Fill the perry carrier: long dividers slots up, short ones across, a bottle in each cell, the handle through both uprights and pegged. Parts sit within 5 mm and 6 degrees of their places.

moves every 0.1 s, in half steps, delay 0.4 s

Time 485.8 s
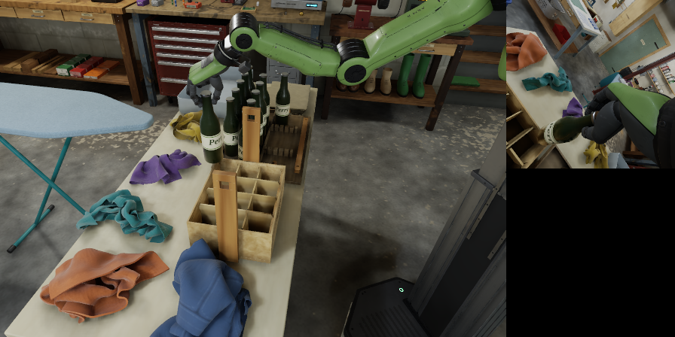C539 R468610460500596529400502491021t515529624i524565626m507564625r489543556e562582461

R504502399496476499500
R505504408496478502500
R504504418497480503500
R505504432497484503500
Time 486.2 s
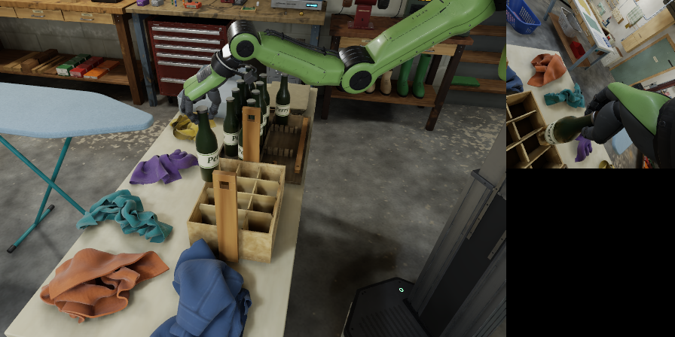C539 R468611439496596526404503473021t515529624i524565626m507564625r489543556e561583450

R504502445497488503500
R505500456499490501500
R505498467499492501500
R504498477499494501500
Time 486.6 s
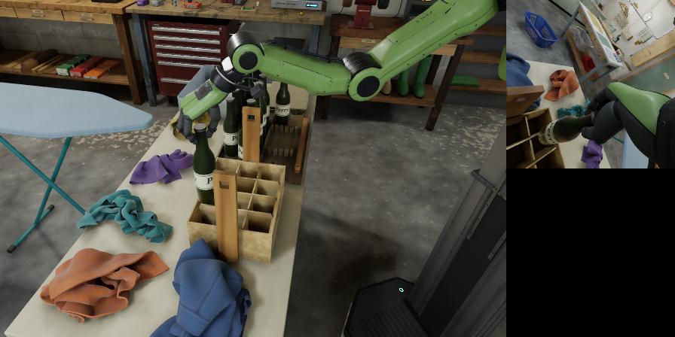C539 R469612421492597524409502459021t516529624i524565626m507564625r489543556e562583440

R504498487
R503496494
hold
hold
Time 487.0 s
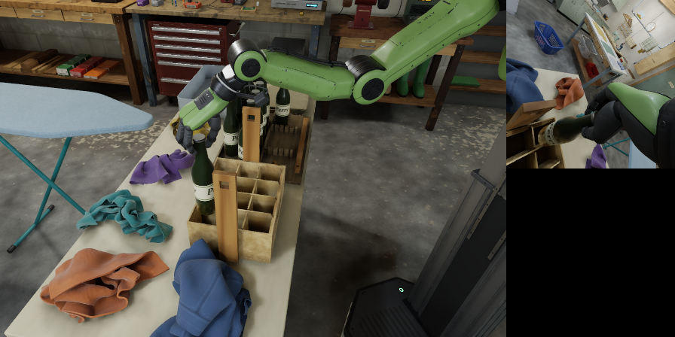C539 R469613412489597522412501453021t516529624i524565626m507564625r489543556e563583436

hold
hold
hold
hold
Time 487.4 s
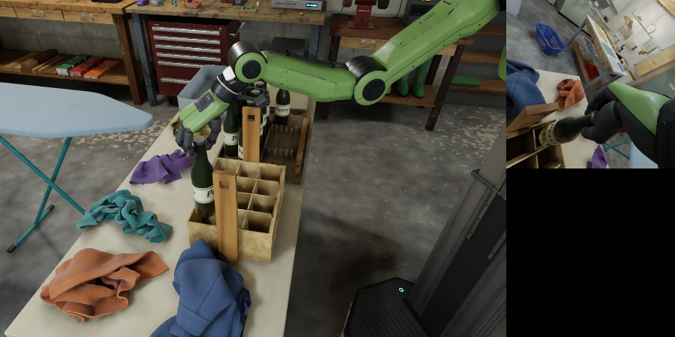C539 R470614411489597521412500452021t516529624i524565626m507564625r489543556e563583435

R503494500
hold
hold
hold
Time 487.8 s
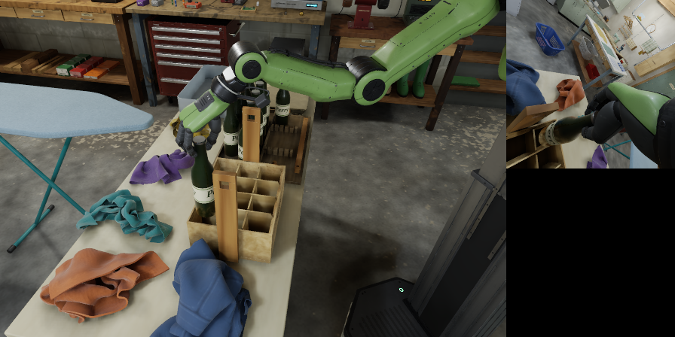C539 R470614411489597521412500452021t516529624i524565626m507564625r489543556e563583435

R501496499501498501500
R501498496
R501502496
R503504497
R501506499
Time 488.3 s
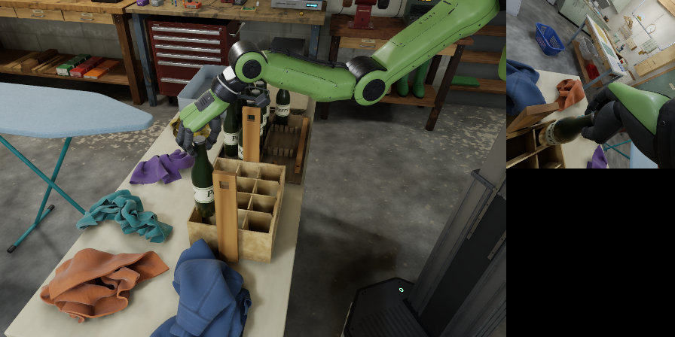C539 R470613411489597521412500452021t516529624i524565626m507564625r489543556e563583435

R501508499
R501512499
R503516500500500500500
R503522500
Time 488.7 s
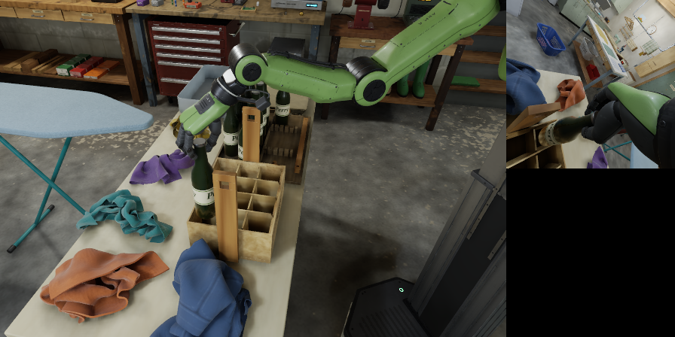C539 R470615411488597521413500451021t516529624i524565626m507564625r489543556e563583435

R503528500
R503542500
R504554501
R504558501
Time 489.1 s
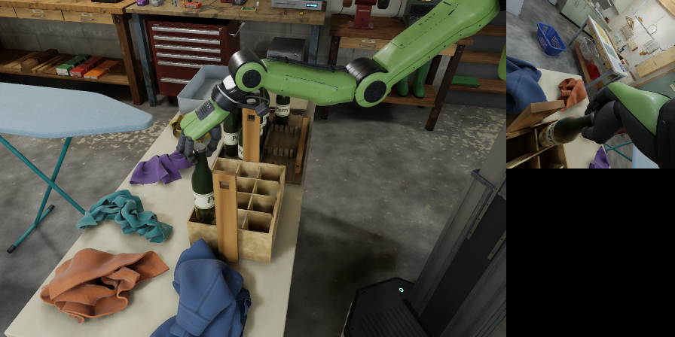C539 R470619411488597521413500451021t515529624i524565626m507564625r489543556e564584435

R501556501
R501548501
R503538500
R501526499
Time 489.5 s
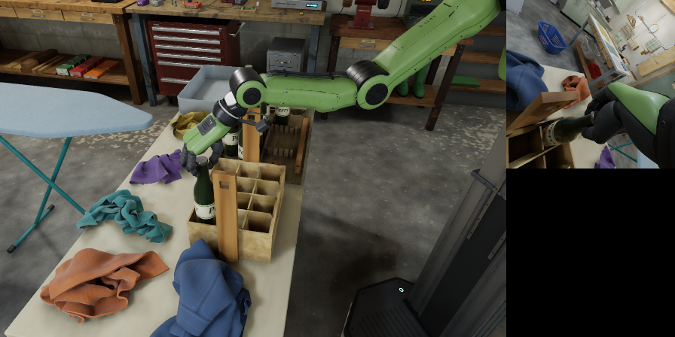C539 R470629411488597521413500451021t516529624i524565626m507564625r489543556e565585435

R501516499
R501506499
R501502499
hold
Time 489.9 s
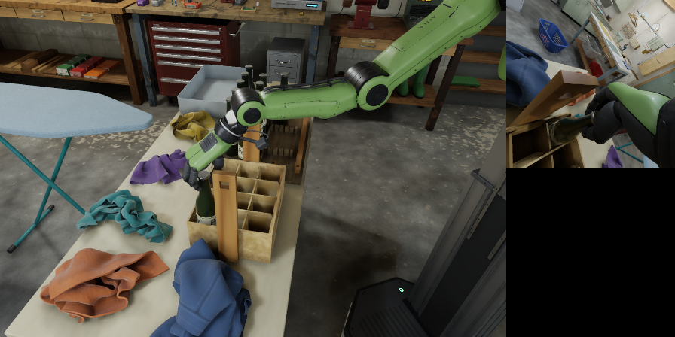C539 R470640411488597521413500451021t516529624i524565626m507564625r489543556e566586435

R503498500
hold
hold
R500502500t502522492i498488496m499489495
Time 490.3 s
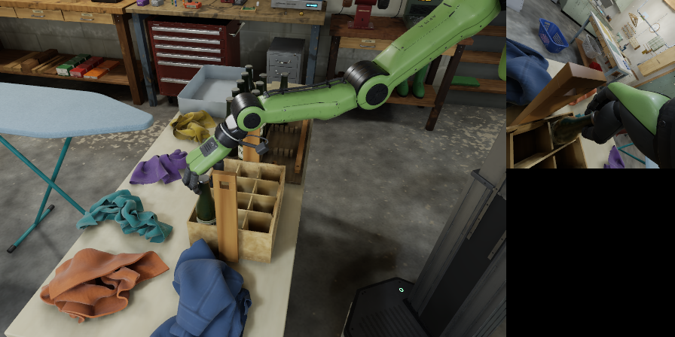C539 R470642411488597521413500451021t515529624i524565626m507564625r489543556e565585435

Rt501508498i499496499m500496499
Rt500499500i500501500m500501500
Rt500498500i500502500m500502500
Rt500498500i500503500m500503500
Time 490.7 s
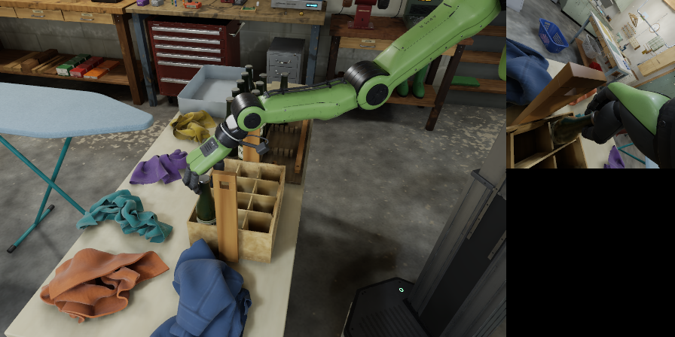C539 R470642411488597521413500451021t515529624i524565626m507564625r489543556e565586435

Rt500497500i500504500m500504500
Rt500495500i500505500m500506500r500498504
Rt500495500m500504500r500499505
Rt500498500r501499505
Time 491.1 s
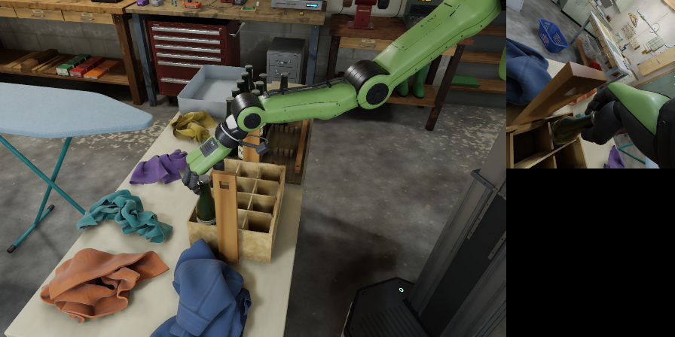C539 R470642411488597521413500451026t515526624i524567626m506566625r489543556e565585435

Rr501499506
R501498499t500498500i500503500m500503500
R501488499t500497500r500499504
R500478500
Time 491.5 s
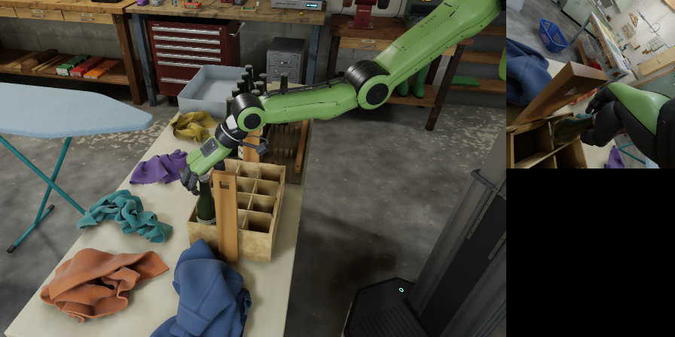C539 R470642411488597521413500451036t515521624i524572626m506572625r489541560e565585435

R499466501
R500458503
R498454511497506500500
R496456523496514499500
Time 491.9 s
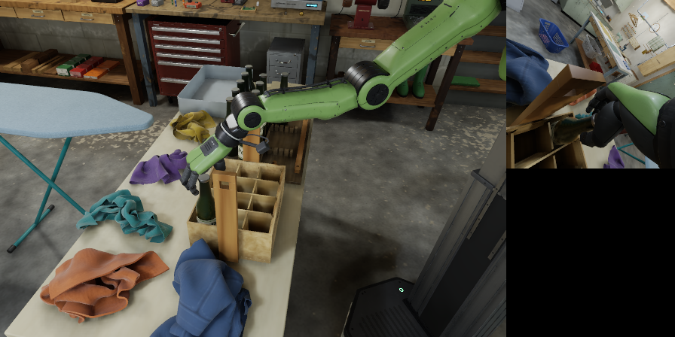C539 R470640411488597521413500451040t515519624i524575626m507574625r490540565e565586435

R495466539491520498500
R496474550490526496500
R498482560488532495500
R499484564488534495500
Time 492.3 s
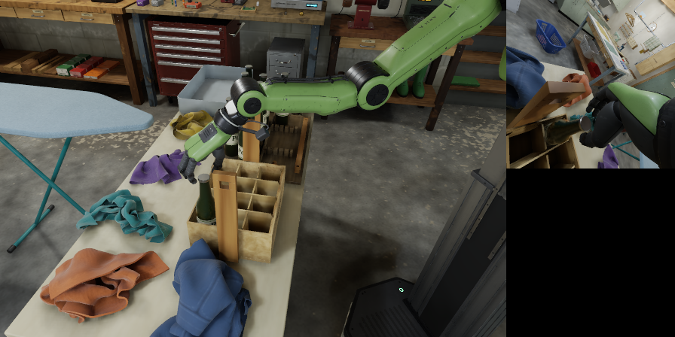C539 R470632412488597520412499453042t515518624i524575626m507575625r490540566e566586435

R502490566491534495500
R505492569491534495500
R507494573491534495500
R508494572493536493500
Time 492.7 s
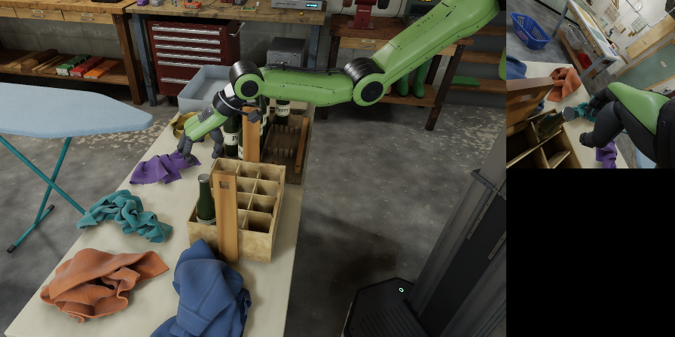C539 R469627423495599515404499472042t515518624i524575626m507575625r490540566e565586441

R510496573493536493500
R512498573494536495500
R515500576496534496500
R518498575496536496500
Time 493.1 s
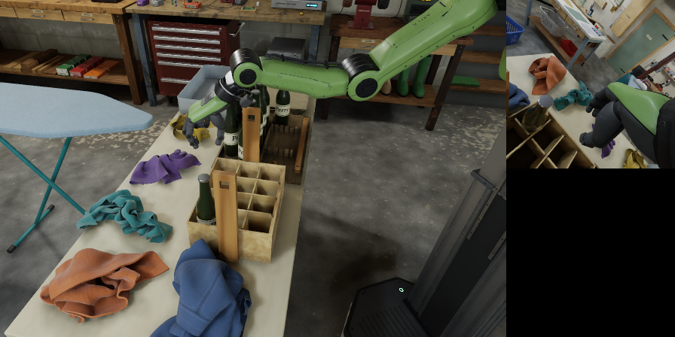C539 R470625437502600509400502497042t515518624i524575626m506575625r490540566e565587448

R520498577497536497500
R520498577497536497500
R520498577499536499500
R523498577497536500500
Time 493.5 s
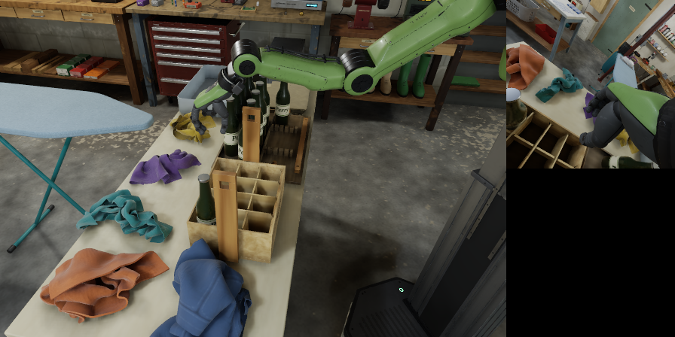C539 R472625452507600503403506523042t515518624i524575626m506575625r490540566e565587456

R525500577499536501500
R527500578500536503500
R536504580502536504500
R547512577504534504500
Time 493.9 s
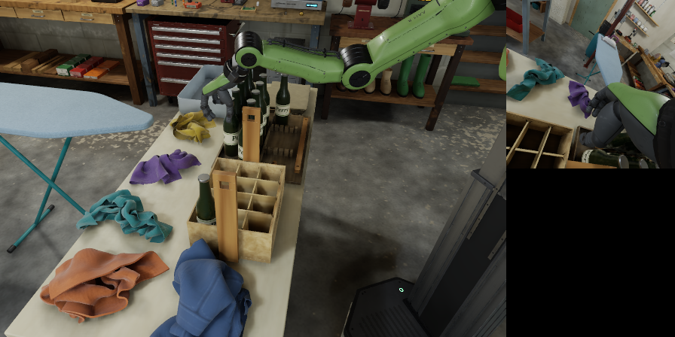C539 R476624468508600498412508547042t515518624i524575626m506575625r490540566e566587465

R555518565507526504500
R556522548509518502500
R547518531507512501500
R535512521506508500500
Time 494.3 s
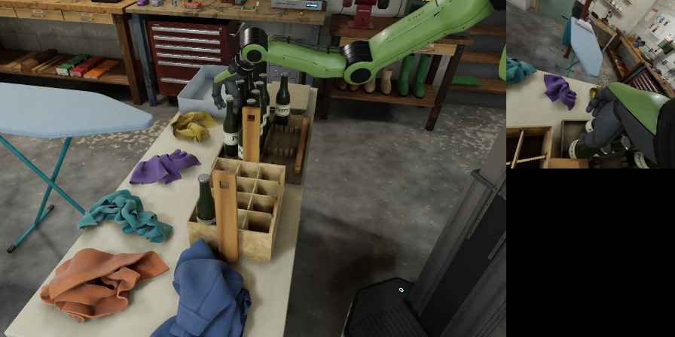C539 R482625484505600497428506569042t515518624i524575626m506575625r490540566e570587474

R522508512
R515506508503502500500
hold
hold
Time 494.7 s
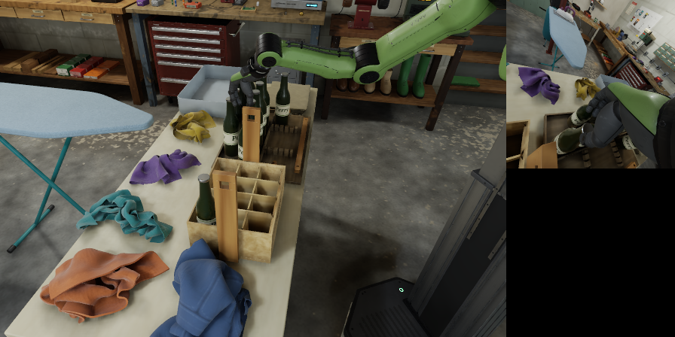C539 R492629494503600501437501577042t515518624i524575626m506575625r490540566e579592484

hold
hold
hold
R499502499
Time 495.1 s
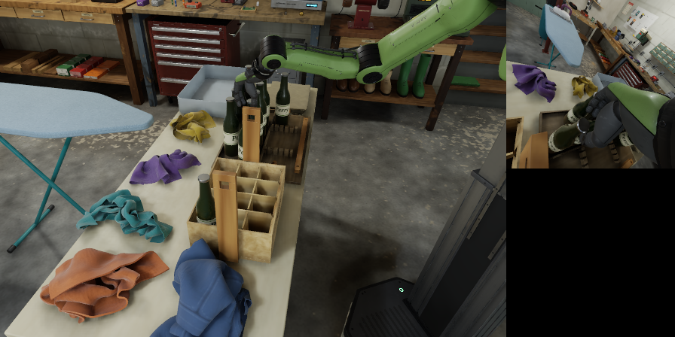C539 R495630496503600502438500578042t515518624i524575626m506575625r490540566e583593486

R499502499
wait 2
R499510499500498500500
R499522499500496500500
R501534499500494500500
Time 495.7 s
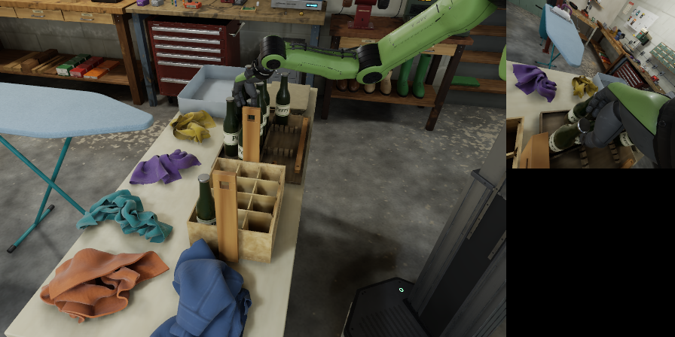C539 R495630495503600502438500578042t515518624i524575626m506575625r490540566e582593486

R500538500500492500500
R500536500500492500500
R501528499500494500500
R501520499500496500500
R500512500
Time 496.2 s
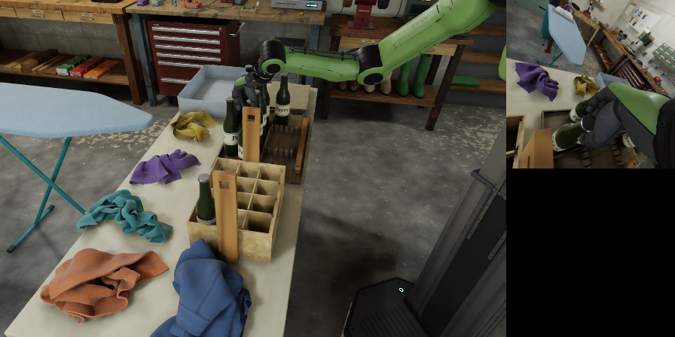C539 R495634495503600502436500577042t515518624i524575626m506575625r490540566e583594485

R500506500
hold
hold
Rt500505500i500495500m500496500
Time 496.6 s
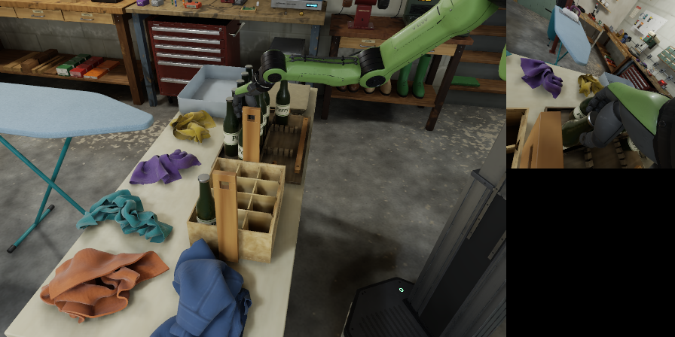C539 R495641495503600502432500574042t515518624i524575626m506575625r490540566e584595484

Rt500506500i500494500m500495500
Ri500494500m500495500
Rt500504500i500494500m500495500
Rt500504500i500494500m500495500
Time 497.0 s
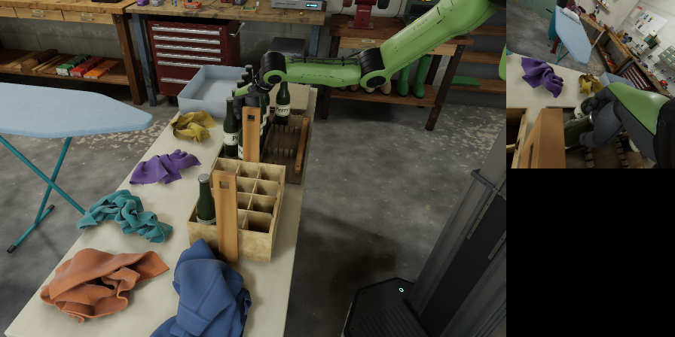C539 R495641495503600502432501573041t515518624i524575626m506575625r490540566e585595484

Rt500504500i500494500m500495500
Rt500501500i500494500m500495500
Rt500501499i499498499m500499499
Rt501513497i498493498m500495498r500500499
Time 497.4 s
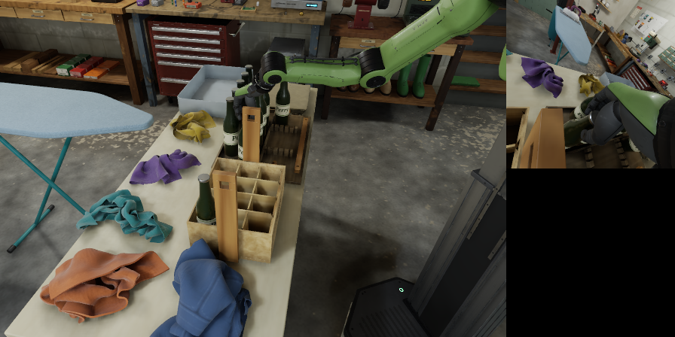C539 R495641495503600502432501573028t515525624i524567626m506568625r490540566e585595484

Rt503526492i498489496m499491496r500500497
Rt504532488i498484494m499486494
Rr500500497
Ri497483494m500486494r500500497
hold
Rm499486494r500500497
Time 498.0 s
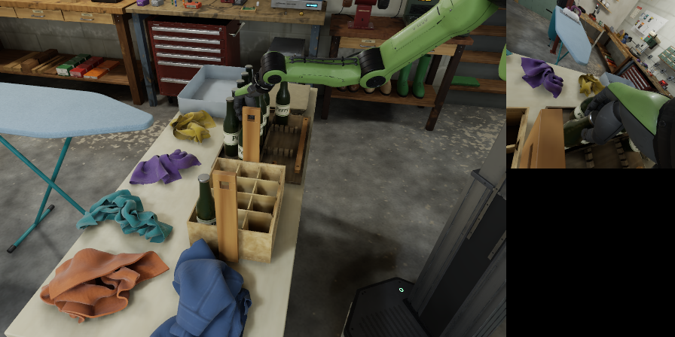C539 R495641495503600502432500573022t515527624i524564626m506564625r490540565e585595484

R499496499
R499488499r500501497
R499476499501502501500
R498460496501504501500
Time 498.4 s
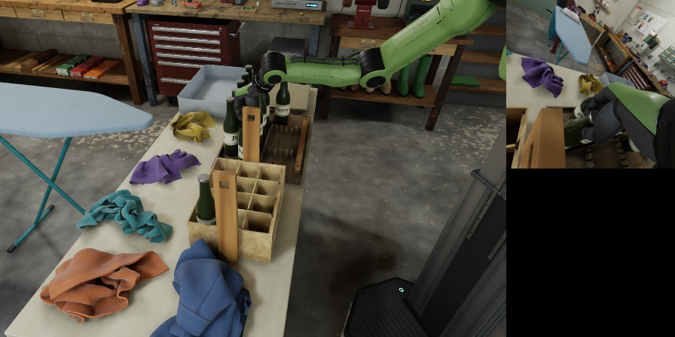C539 R495641495503600502432500573021t515528624i525563626m507564625r490540561e585595484

R498450493501504501500t503530489r500501499
R491440484501498501500
R483436474503488503500
R474432460504478504500r500501499
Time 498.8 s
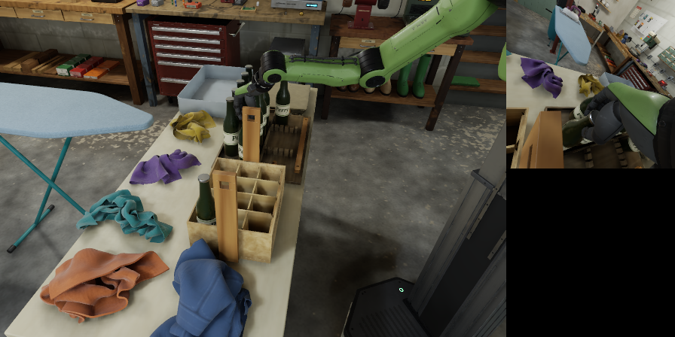C539 R494640495503600502432500574021t515528624i524564626m506564625r490541558e585595485

R469430451506470505500
R467430441506466505500
R469436432507464504500
R473446419504464501500
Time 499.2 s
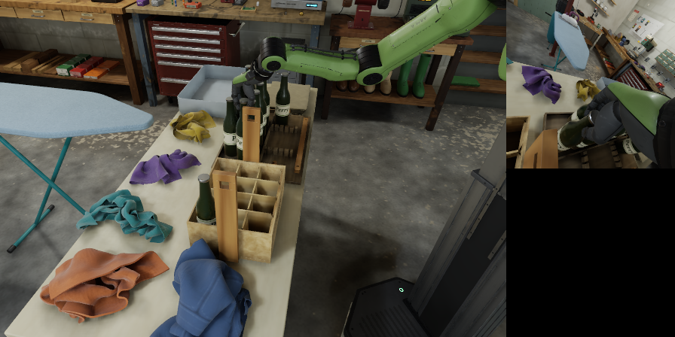C539 R492629493501600504431498572021t515528624i524564626m506564625r490542557e582593485

R478458408501464501500
R485474400500464500500
R493486394498466496500
R498494391497468492500
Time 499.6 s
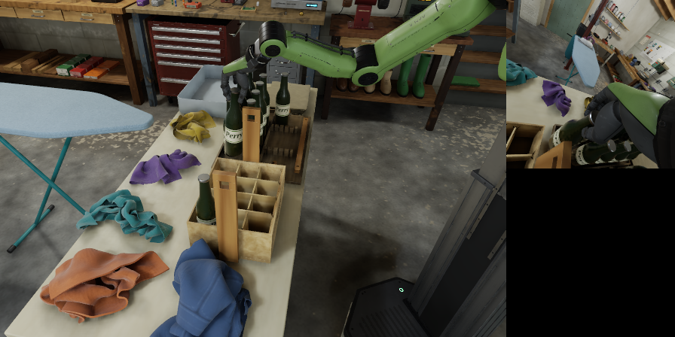C539 R486616481497600508416493554021t515528624i524564626m506564625r490543556e578592480

R504498391497468492500
R508502392497468492500
R511504392497468492500
R511506392495468493500
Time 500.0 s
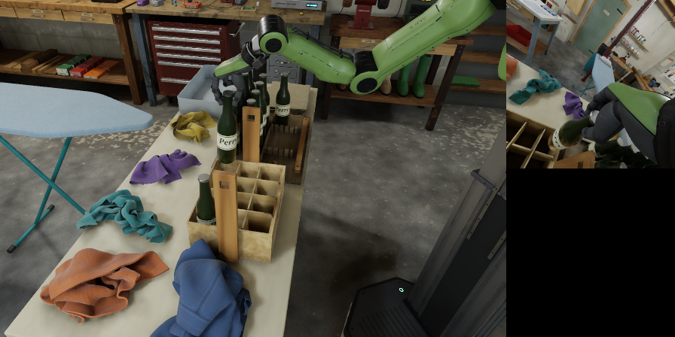C539 R483610461496600508405494531021t515528624i524564626m506564625r490543556e574593469

R511504395497468495500
R509504403497470497500
R507502415497474500500
R505498429497478503500
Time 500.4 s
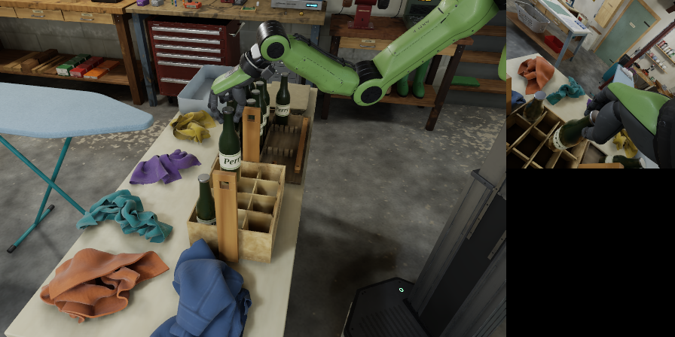C539 R484612439501600505400501508021t515528624i524564626m506564625r490543556e572594455

R503496443499480504500
R502498456499484504500
R500498467499490504500
R500496479499494504500
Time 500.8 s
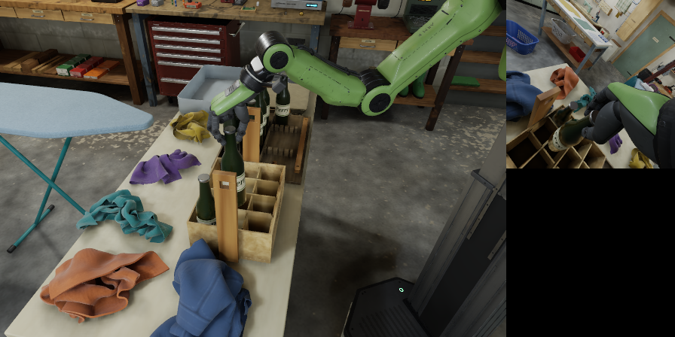C539 R486613419503600504401503487021t515528624i524564626m506564625r490543556e572594442

R502494486499496501500
hold
hold
hold
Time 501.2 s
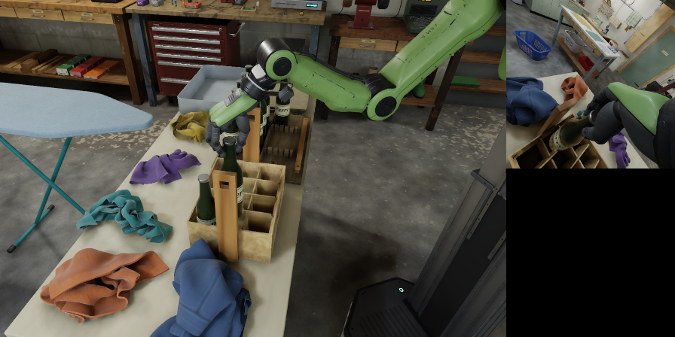C539 R486614410499600504403500475021t515528624i524564626m506564625r490543556e573594437

hold
hold
R504496501
hold
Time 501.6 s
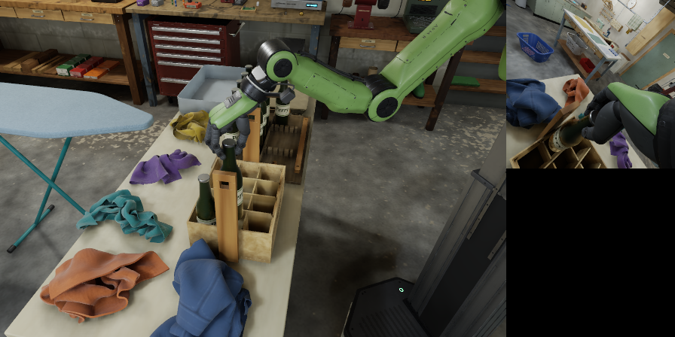C539 R486613408499600503404500474021t515528624i524564626m506564625r490543556e573594436

hold
hold
R500498500
R499504499500498500500
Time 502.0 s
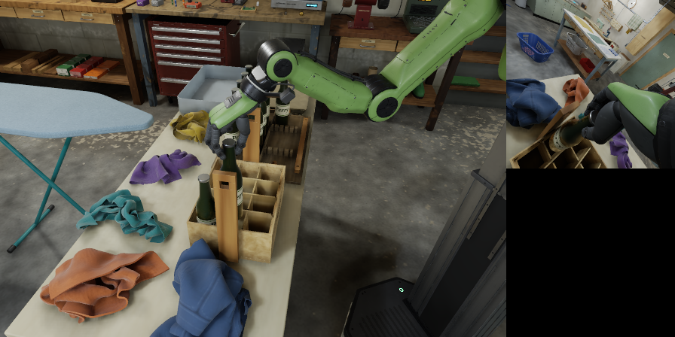C539 R486613408499600503404500474021t515528624i524564626m506564625r490543556e573594436

R499508499
R501510499
R503514500t502530489i497482494m500486494r500501500
R503516500
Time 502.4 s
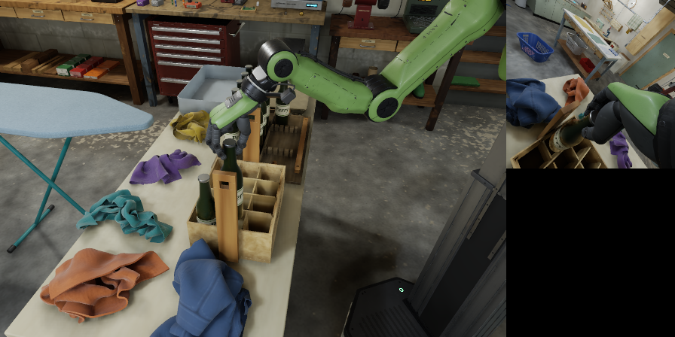C539 R487614408499600503404500474021t515528624i524564626m506564625r490543556e574594436

R501522501
R501528501
R501542501
R501552501t505530488
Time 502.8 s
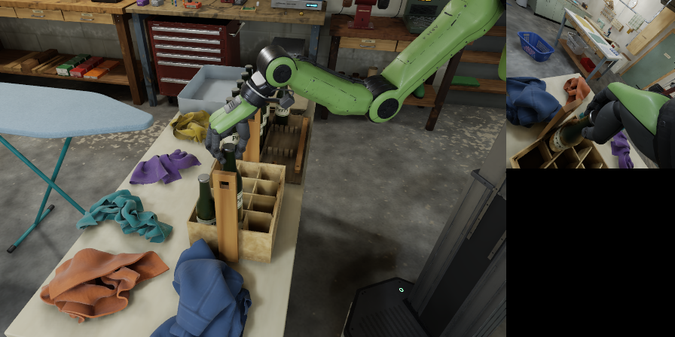C539 R486617408499600503404500473021t514528624i524564626m506564625r490543556e574595436

R503558500
R503556500
R503550500
R500538500
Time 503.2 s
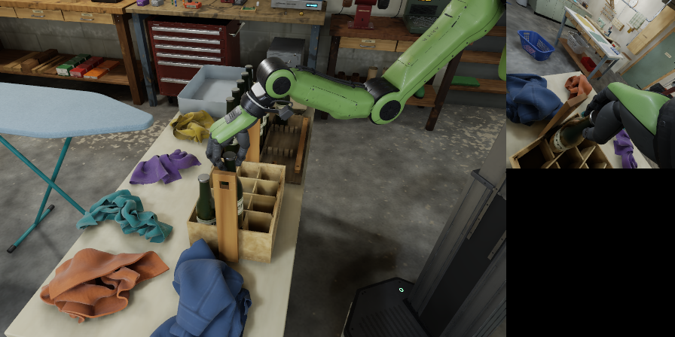C539 R486624408499600503404500473020t513528624i525563626m506564625r490544556e576597437

R500524500
R501516501
R503510500t506530488i496483493
R503504500
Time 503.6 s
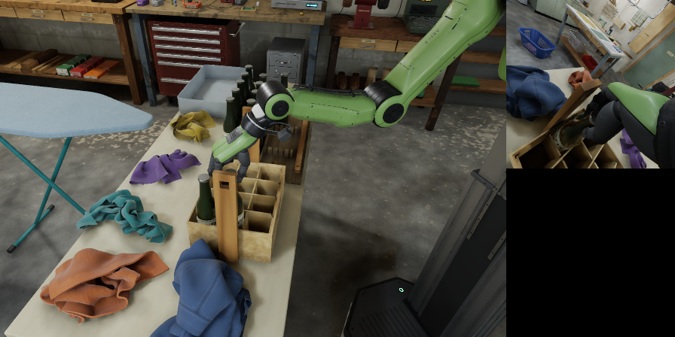C539 R486637408499600503404500473020t513528624i525563626m506564625r490544556e579599437

hold
R500498500
R500498500
hold
